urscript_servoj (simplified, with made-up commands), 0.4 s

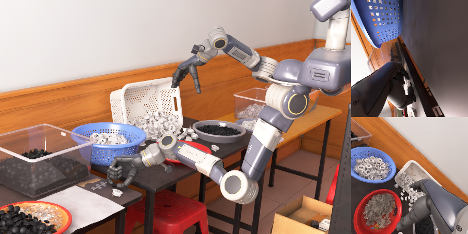R joints 4 89 -62 74 46 -99 57, 577 24 280, 0 0 -100, 100 0 0, 96, tips 15 -12 123, 21 106 124, 4 106 125, -13 107 122, -28 104 102. L joints 58 30 -66 82 -22 -57 -1, 563 439 2, 7 76 -64, -100 7 -3, 10, tips 17 -29 106, 18 -65 108, 7 -43 74, -10 -40 66, -21 -40 59. Torso joints 426. Camera -501 1616 717, 55 -79 -28, -81 -59 7
right: servoj([0.0632, 1.5573, -1.0882, 1.2869, 0.8113, -1.7201, 0.9961])
right: rq_move(0)
right: set_thumb([0.015, -0.012, 0.123])
right: set_index([0.021, 0.106, 0.124])
right: set_middle([0.004, 0.106, 0.125])
right: set_ring([-0.013, 0.107, 0.122])
right: set_little([-0.028, 0.104, 0.102])
left: servoj([1.0191, 0.5281, -1.1509, 1.4316, -0.3895, -1.0007, -0.0101])
left: rq_move(230)
left: set_thumb([0.017, -0.029, 0.106])
left: set_index([0.018, -0.065, 0.108])
left: set_middle([0.007, -0.043, 0.074])
left: set_ring([-0.010, -0.040, 0.066])
left: set_little([-0.021, -0.040, 0.059])
set_torso([0.426])

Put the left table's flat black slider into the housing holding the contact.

right: servoj([0.0626, 1.5573, -1.0883, 1.2857, 0.8112, -1.7197, 0.9958])
left: servoj([1.0188, 0.5282, -1.1509, 1.4291, -0.3898, -0.9994, -0.0086])
left: rq_move(254)
left: set_thumb([0.018, -0.035, 0.106])
left: set_index([0.019, -0.056, 0.108])
